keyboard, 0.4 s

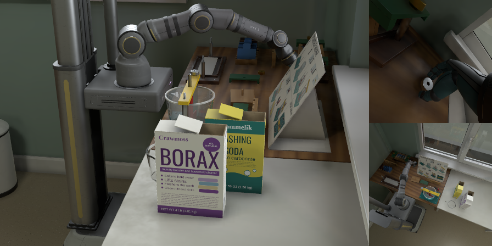R 447 807 2049, 0 100 0, 97 0 -26, 41, tips 12 12 104, 18 67 105, 4 66 105. Base. Camera 821, -1 42 91, 100 1 0

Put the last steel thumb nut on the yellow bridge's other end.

> x6 thumb 0 4 0 index 0 -4 0 middle 0 -3 0
